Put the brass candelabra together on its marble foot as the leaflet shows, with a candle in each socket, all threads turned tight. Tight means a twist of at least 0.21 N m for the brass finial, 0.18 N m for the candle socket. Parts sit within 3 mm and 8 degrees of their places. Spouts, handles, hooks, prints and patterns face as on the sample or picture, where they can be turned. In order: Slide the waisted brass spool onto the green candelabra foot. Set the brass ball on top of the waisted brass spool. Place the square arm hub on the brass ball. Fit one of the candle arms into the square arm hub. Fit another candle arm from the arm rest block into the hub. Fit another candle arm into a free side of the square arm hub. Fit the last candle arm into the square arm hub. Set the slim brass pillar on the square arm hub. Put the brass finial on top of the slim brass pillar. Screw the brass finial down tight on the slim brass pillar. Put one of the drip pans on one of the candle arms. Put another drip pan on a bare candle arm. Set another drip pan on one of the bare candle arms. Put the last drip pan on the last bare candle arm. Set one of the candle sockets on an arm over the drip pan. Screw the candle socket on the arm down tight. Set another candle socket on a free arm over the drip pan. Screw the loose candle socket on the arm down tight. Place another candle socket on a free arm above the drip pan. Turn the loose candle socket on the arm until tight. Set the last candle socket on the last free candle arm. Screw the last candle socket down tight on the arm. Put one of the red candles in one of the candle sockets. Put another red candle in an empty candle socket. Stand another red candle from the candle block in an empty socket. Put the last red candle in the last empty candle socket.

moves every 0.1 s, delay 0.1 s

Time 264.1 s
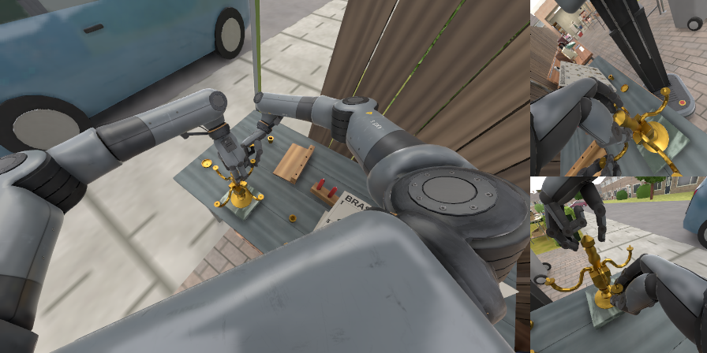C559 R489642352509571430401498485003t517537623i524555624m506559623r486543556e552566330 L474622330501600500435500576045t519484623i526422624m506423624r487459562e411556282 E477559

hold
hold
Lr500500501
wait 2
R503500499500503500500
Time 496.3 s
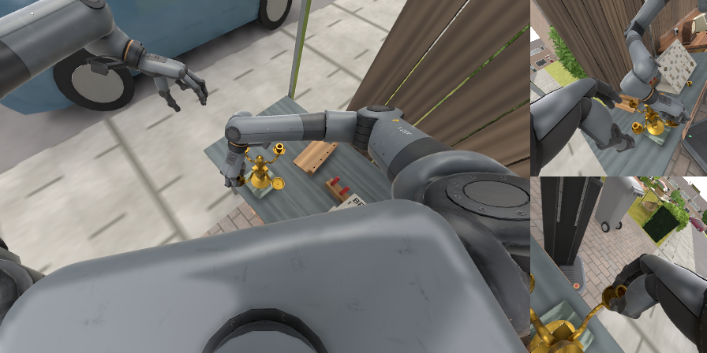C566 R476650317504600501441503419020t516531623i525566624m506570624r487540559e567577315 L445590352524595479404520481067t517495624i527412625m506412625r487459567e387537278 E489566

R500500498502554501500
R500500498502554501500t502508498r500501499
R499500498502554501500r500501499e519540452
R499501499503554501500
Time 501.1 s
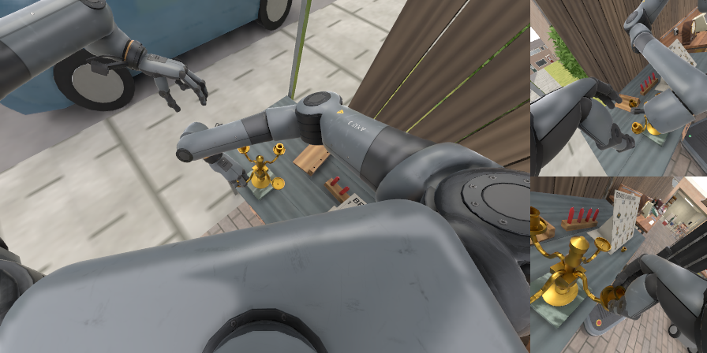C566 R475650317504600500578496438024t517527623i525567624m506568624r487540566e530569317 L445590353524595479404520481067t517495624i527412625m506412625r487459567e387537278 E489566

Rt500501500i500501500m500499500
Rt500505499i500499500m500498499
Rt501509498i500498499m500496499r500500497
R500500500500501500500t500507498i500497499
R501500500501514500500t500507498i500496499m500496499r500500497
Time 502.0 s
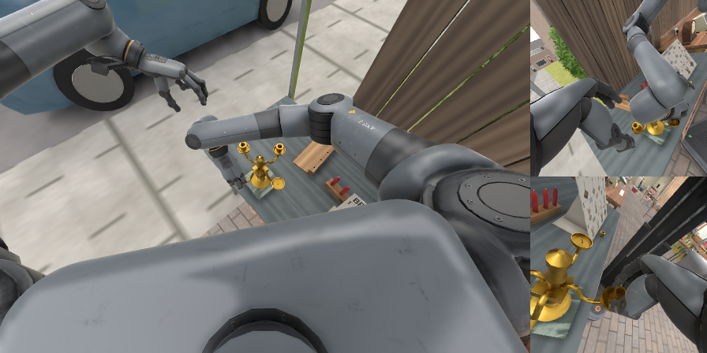C566 R475651317504600501539499408021t516529623i525565624m506567625r487540561e537571318 L445591352524595479404520481067t517495624i527412625m506412625r487459567e387537278 E489566

R501500500502557501500t502508498r500501497e553508500
R502501500502557502500t502509498
R502501500502557501500t502510497i500496499m500495498
R502501500502556501500r500501499
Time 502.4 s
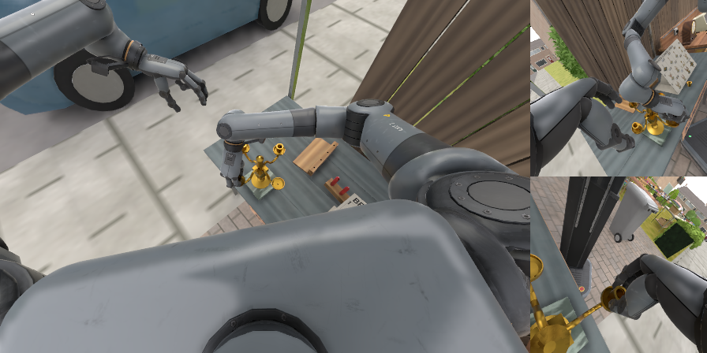C566 R476650317503600500457502410020t516529623i525565624m506567625r487541558e558574318 L445591353524595479404520481067t517495624i527412625m506412625r487459567e387537278 E489566

R502501500503555501500t502509498m500494498
R502502499503554501500r500501499
R502502499502553501500
R501502499502552501500
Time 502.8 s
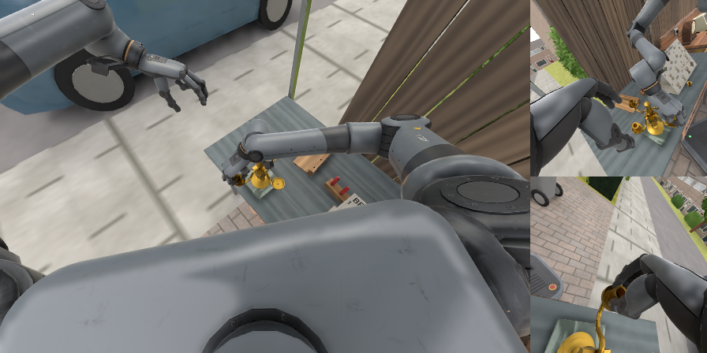C566 R476650316504600500405504469020t517530623i525565625m506567625r487542557e579578311 L445591353524595479404520481067t517495624i527412625m506412625r487459567e387537278 E489566

R501501500503553500500
R501501500503555500500
R500501501503556500500
R500502501503557500500
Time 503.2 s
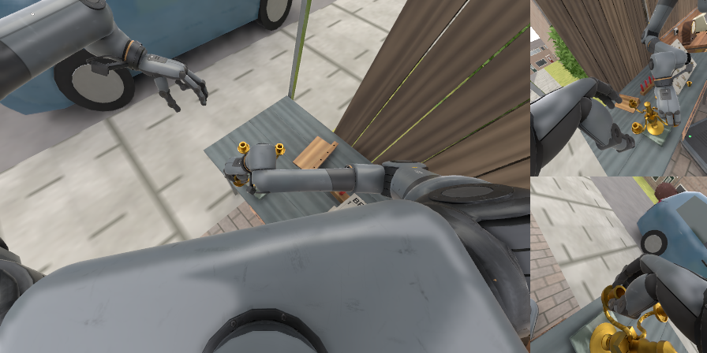C566 R475650316503600499411503546020t517530623i525565625m506567624r486542557e584594291 L445591353524595479404520481067t517495624i527412625m506412625r487459567e387537278 E489566

R500502501503558500500
R501501502503555499500e456528458
R501501502503549499500
R501500501503536499500
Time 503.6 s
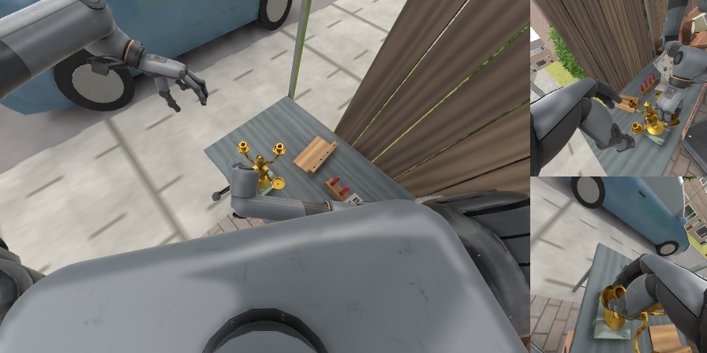C566 R475650317502600499472502596020t518529623i525565624m506566624r486542557e570610270 L445590353524595479404520481067t517495624i527412625m506412625r487459567e388537278 E489566

R502501501502518499500
hold
Rt500509498m500497499r500501500
Rt500510498m500496499
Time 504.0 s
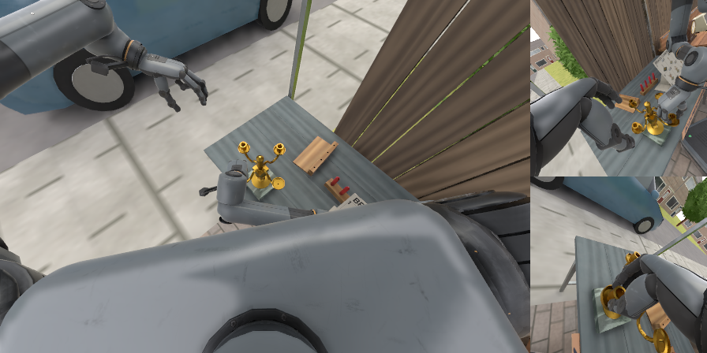C566 R475651317502600500496500600020t518529624i525564624m506565624r486542557e561613264 L445590353524595479404520481067t517495624i527412625m506412625r487459567e388537278 E489566

Rt500510497
R501501501t500511497
Rt500506498i500498499m500498499
R501501501500497499500t500501500i500499500m500500499
R502501500499489499500t500499500i500501500m500501500
R502501500499476499500t500499500i500502500m500502500e524493514
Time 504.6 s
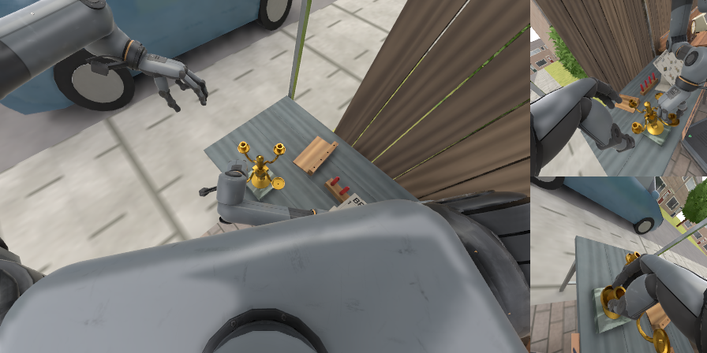C566 R475651317503600500495500600021t518527623i525564624m506565624r486543557e561613264 L445590353524595479404520481067t517495624i527412625m506412625r487459567e388537278 E489566

R502501500499463499500t500498500i500503500m500503500
R501500500498452499500t500498500i500503500m500503500e542480534
R501500499497445499500t499495500i500505500m500504500r500499503
R500499499498442500500t499496500r500499505
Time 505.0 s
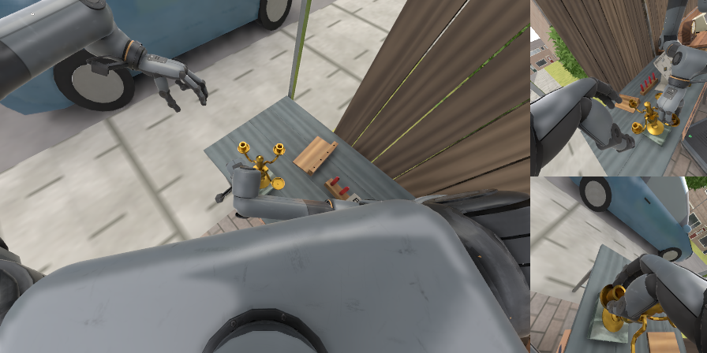C566 R476651316504600500448502586027t518525624i525567624m506568624r486543557e574608273 L445591353524595479404520481067t517495624i527412625m506412625r487459567e387537278 E489566

R500499500498442500500t499498500r500499505
R500499500498443500500r500499505
R500499501497444500500r500499505
R501499502497446500500r500499504
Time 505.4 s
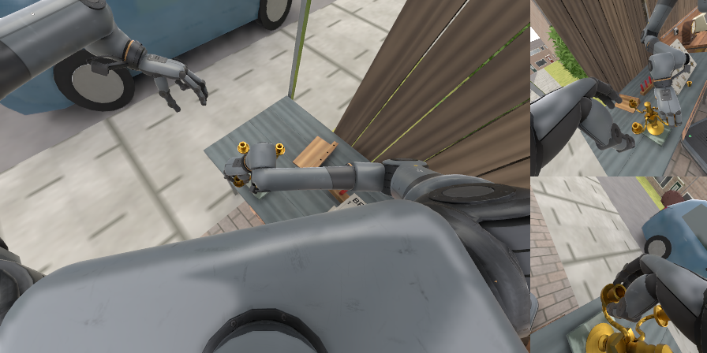C566 R476651316504600501402504519033t517521624i526571624m506571624r487542562e584591295 L445590353524595479404520481067t517495624i527412625m506412625r487459567e387537278 E489566

R501498502497447500500m500501501e473459544
R500498501497446500500r500499501
R499498499497445500500
R498498499497443500500
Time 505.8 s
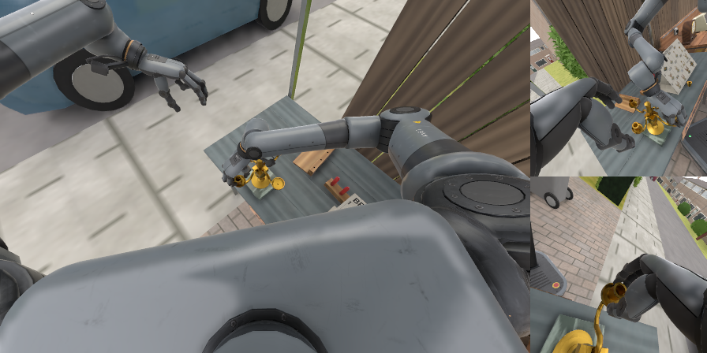C566 R476651317504600501417504444034t517522624i526572624m506572625r487541566e575574314 L445590352524595479404520481067t517495624i527412625m506412625r487459567e387537278 E489566

R498498499497442499500
R498498500497442499500
R498499500497441499500
R498499499497441499500e445491498
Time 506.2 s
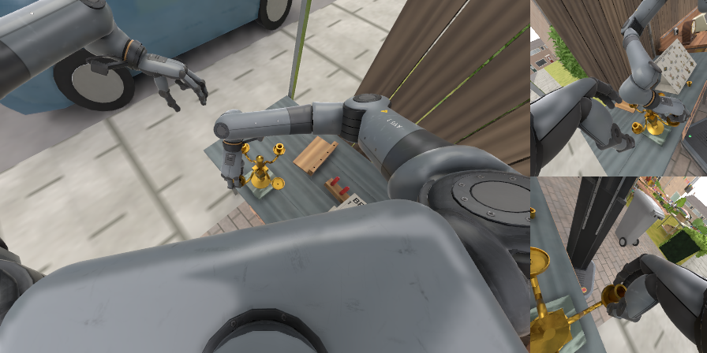C566 R476651317503600501485501401034t517522624i526572624m506572625r487540566e553572319 L445590352524595479404520481067t517495624i527412625m506412625r487459567e387537278 E489566

R498498499498443499500
R499498499498449499500
R499499499499457498500
R500500500499474499500
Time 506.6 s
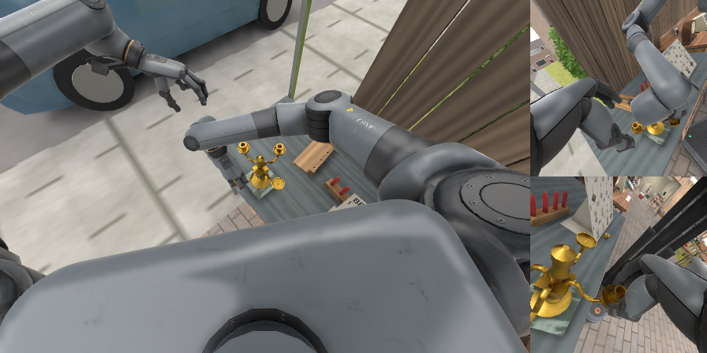C566 R475650317503600500562498421034t517522624i526571624m506572625r487540566e534569318 L445591353524595479404520481067t517495624i527412625m506412625r487459567e388537278 E489566

hold
R501500500500498500500
hold
hold
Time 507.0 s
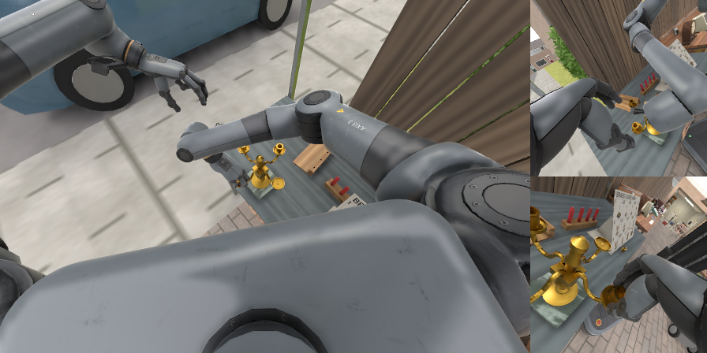C566 R475650317504600500578497438034t517522624i526571624m506572625r487540566e530568317 L445591353524595479404520481067t517495624i527412625m506412625r487459567e387537278 E489566

Rt500504500i500499501m500496500
Rt500506500i500496501m500494500
Ri500496500m500494499
R500500500t500505500i499493500m500494500
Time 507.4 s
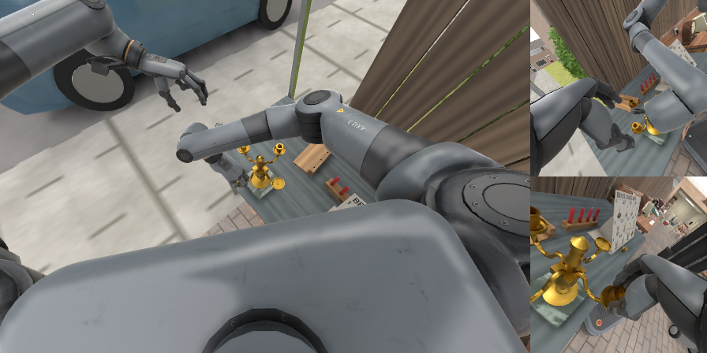C566 R475650317504600500578497438027t517526624i526569625m506568625r487540566e530568317 L445591353524595479404520481067t517495624i527412625m506412625r487459567e387537278 E489566

Rt500504500i499493500m500499500
Rt500499500
Rt500502499i500498499m500497499
Rt500507498i500497498m500494498r500500499
R500500500500503500500t501510498i500496498r500500497
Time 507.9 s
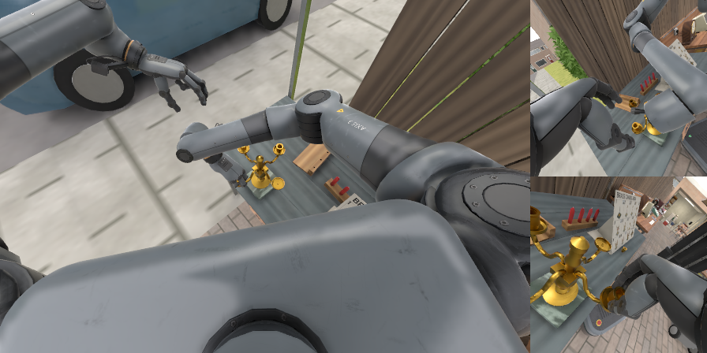C566 R475650317504600500578497438023t517526624i525564625m506567625r487540566e530568317 L445591353524595479404520481067t517495624i527412625m506412625r487459567e387537278 E489566

R500500500501517500500e509500502
R501500499502533501500t501508498r500500497
R501500499502546502500r500500497
R501501499502554502500r500500497e541506506
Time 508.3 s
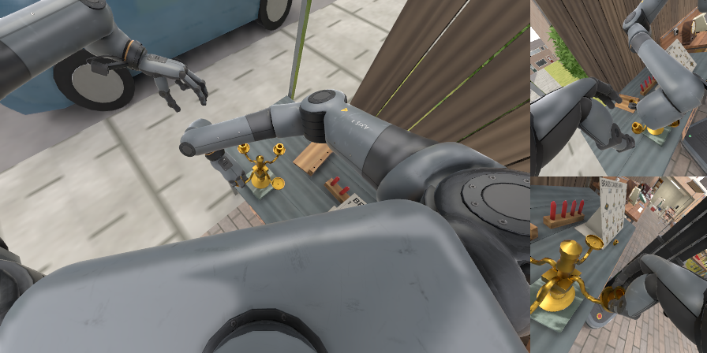C566 R475651317504600501561498420021t517528624i525564624m506566625r487540563e534569318 L445591353524595479404520481067t517495624i527412625m506412625r487459567e388537278 E489566

R501500499502556502500
R501500500502557501500t501509498r500500497
R502501500502557501500t501510498i500496499m500495498
R502501500502557501500t501511498i500495499m500494498r500501498e555503493
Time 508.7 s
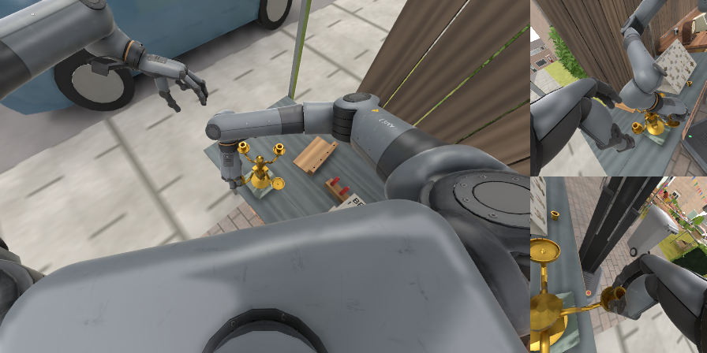C566 R475651316503600501484502401021t517528623i525564624m506566625r487540560e553572319 L445591352524595479404520481067t517495624i527412625m506412625r487459567e387537278 E489566

R502501500502556501500m500493498r500501498
R502501500502555501500
R502501500502553501500r500501499
R502502499502550501500t502510497e533526469
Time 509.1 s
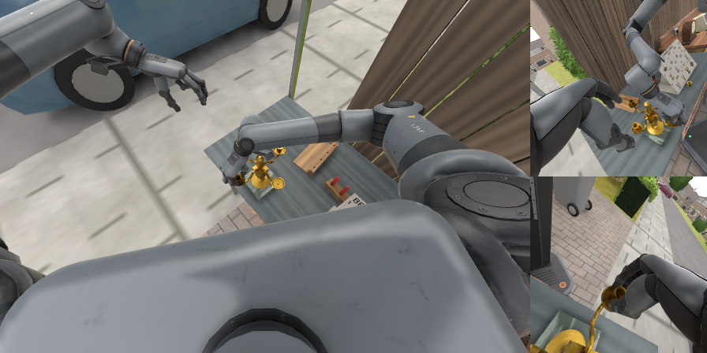C566 R475650316504600501416504446020t516529624i525564625m506566625r487541557e575573315 L445590353524595479404520481067t517495624i527412625m506412625r487459567e387537278 E489566

R502502499502550501500
R501502500502551501500
R501502500503553501500
R501502500503555500500
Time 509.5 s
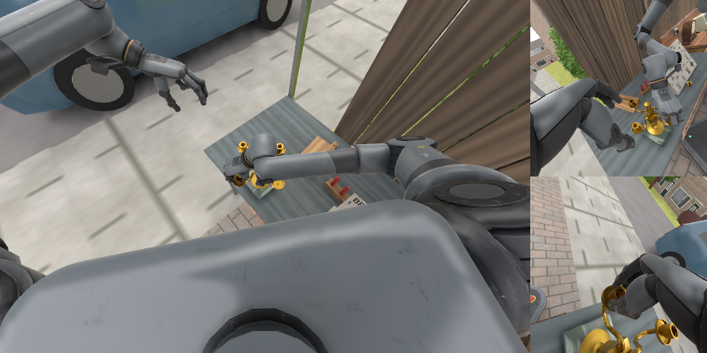C566 R475650316503600499402503518020t517529623i525564625m506566625r487542557e585587299 L445590353524595479404520481067t517495624i527412625m506412625r487459567e387537278 E489566

R501501501503557500500
R500501502503558500500
R500501502503555500500e456528459
R501501501502549499500
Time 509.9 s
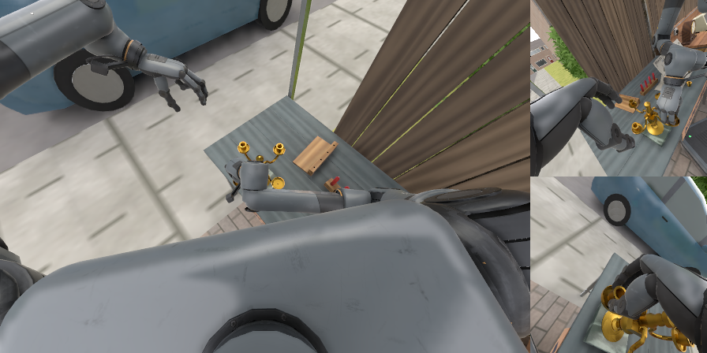C566 R475650316501600499446501584020t517529623i525564625m506566625r487542557e576607275 L445590353524595479404520481067t517495624i527412625m506412625r487459567e387537278 E489566

R501501501502536499500
R501501500501518499500t501509498i500496499m500495498r500501499
Rt501510498
hold
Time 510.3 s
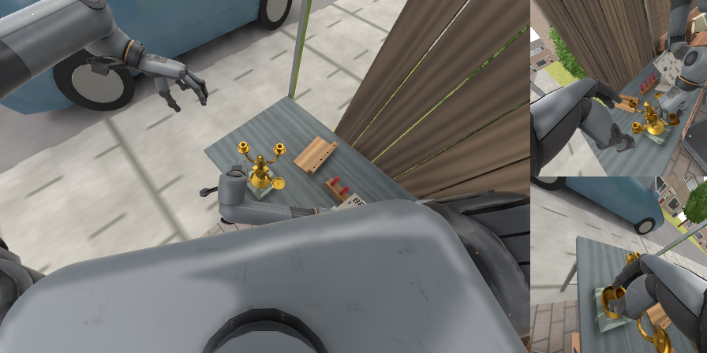C566 R475651316502600500496500600020t517528623i525563625m506565625r487542557e562612265 L445591353524595479404520481067t517495624i527412625m506412625r487459567e388537278 E489566

Rt501511497
R501500501500499500500t500506498i500498499m500497499
R501500501500497500500t500501500i500499500m500499500
R501500501500489500500t500499500i500501500m500501500
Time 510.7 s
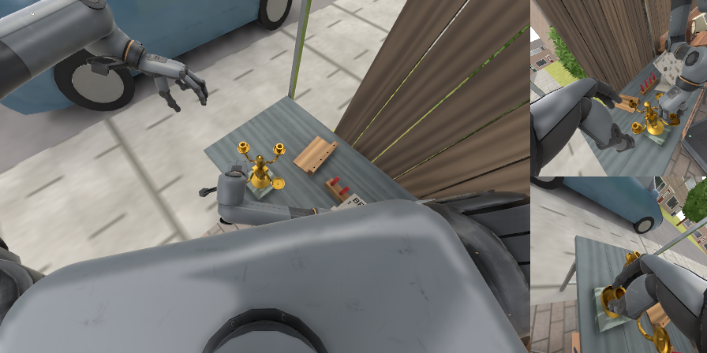C566 R475651316502600500496500600020t517527623i525563624m506565625r486543556e562612265 L445590353524595479404520481067t517495624i527412625m506412625r487459567e387537278 E489566

R501500500499476499500t500499500i500502500m500502500e524493515
R501501500499463499500t500499500i500503500m500503500
R501501500498451499500t500498500i500503500m500503500e542478534
R501500500498445500500t499495500i501507500m500505500r500499504
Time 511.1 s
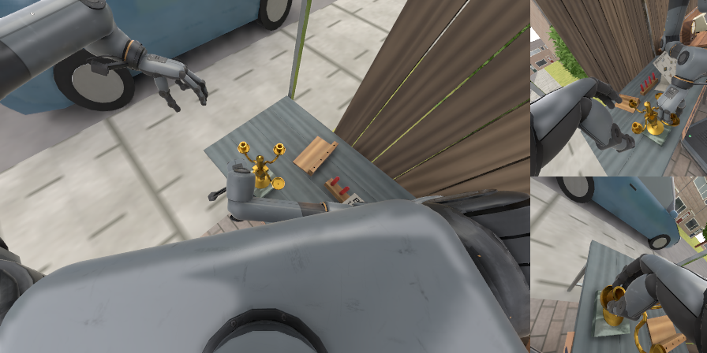C566 R476651316503600500465501594025t517525624i525566625m506567625r486543556e570610271 L445590353524595479404520481067t517495624i527412625m506412625r487459567e387537278 E489566

R501499500498442500500t499496500i501505500r500499505
R500499499498442500500t500498500r500499505
R500498500498445500500r500499505
R500498500497447500500r500499505
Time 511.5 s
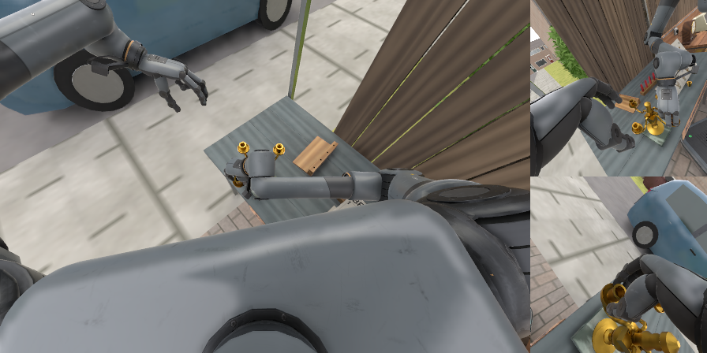C566 R476651316504600501408503538034t517521624i526572625m506571625r487542561e584595290 L445591353524595479404520481067t517495624i527412625m506412625r487459567e387537278 E489566

R500498501497448500500r500499504
R500498502498450500500
R500498501498449500500r500500501e466472531
R499498499497448499500r500500501
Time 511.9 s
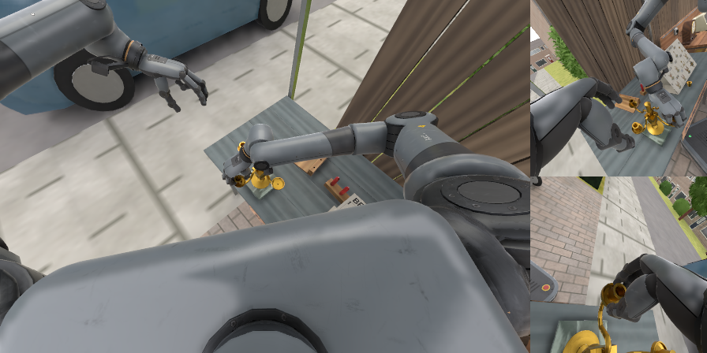C566 R476651317504600502407504464034t517521624i526572625m506572625r487540566e579574312 L445591352524595479404520481067t517495624i527412625m506412625r487459567e387537278 E489566

R498498499497446499500
R498498499497443500500
R498498499497442500500
R497498499497442499500
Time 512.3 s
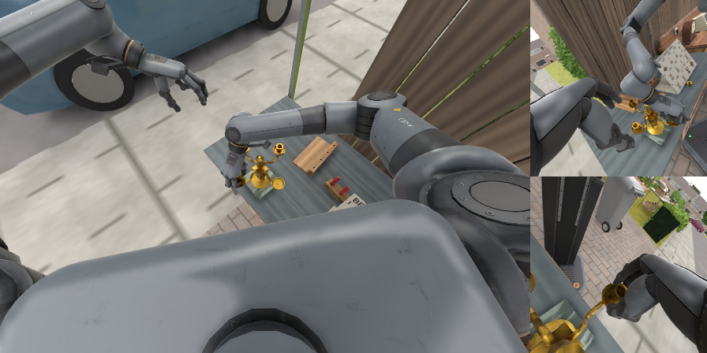C566 R476651317503600502460503409034t517521624i526572625m506572625r487540567e561570319 L445590353524595479404520481067t517495624i527412625m506412625r487459567e387537278 E489566

R497499499498442499500e445493499
R498499499498442499500
R499498500498446499500
R499499499499453499500e468492495
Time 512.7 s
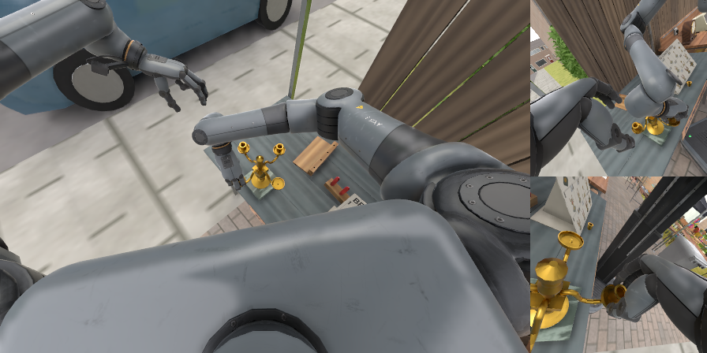C566 R475651317502600501541500409034t517521624i526572625m506572625r487540567e539568319 L445591352524595479404520481067t517495624i527412625m506412625r487459567e387537278 E489566

R499499499499469499500
R500500499500487499500
hold
R500500500
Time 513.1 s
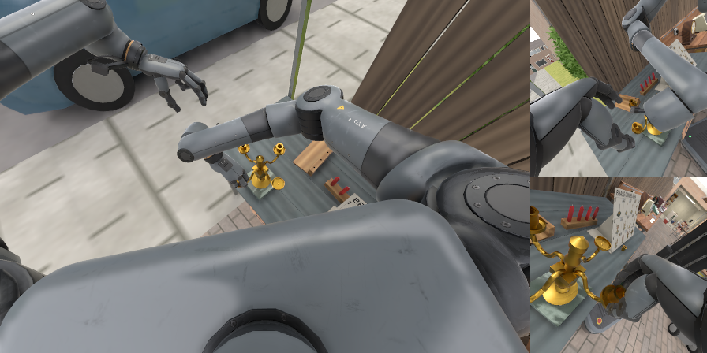C566 R475651317503600500578498437034t517521624i526572625m506572625r487540567e530566318 L445591353524595479404520481067t517495624i527412625m506412625r487459567e387537278 E489566

Rt500502500i500499500m500498500
Rt500506500i500495500m500495500
Rm500495500
Rt500505500i500495500m500494500
